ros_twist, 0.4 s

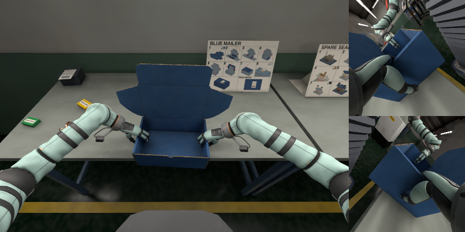R 419 -133 893, 3 18 -98, 8 98 18, 4, tips 12 33 103, 18 49 104, 4 51 104. L 437 153 898, -1 -17 -99, 5 98 -17, 44, tips 13 -12 104, 18 -69 106, 3 -67 105. Base. Head 0 45. Camera 98 1 1444, 67 0 -75, 0 -100 0

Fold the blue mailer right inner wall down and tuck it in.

right_twist: {linear: {x: -0.001, y: 0.000, z: 0.001}, angular: {x: 0.00, y: 0.00, z: 0.00}}
right_gripper: {position: 0.000}
right_thumb: {thumb_x: 0.000, thumb_y: 0.000, thumb_z: 0.000}
right_index: {index_x: 0.000, index_y: 0.000, index_z: 0.000}
right_middle: {middle_x: 0.000, middle_y: 0.000, middle_z: 0.000}
left_twist: {linear: {x: -0.001, y: -0.001, z: -0.037}, angular: {x: -0.01, y: 0.01, z: 0.00}}
left_gripper: {position: 0.031}
left_thumb: {thumb_x: 0.000, thumb_y: -0.008, thumb_z: 0.000}
left_index: {index_x: 0.000, index_y: 0.018, index_z: 0.000}
left_middle: {middle_x: 0.000, middle_y: 0.015, middle_z: 0.000}
cmd_vel: {linear: {x: 0.000, y: 0.000}, angular: {z: 0.000}}
head: {pan: 0.00, tilt: 0.00}
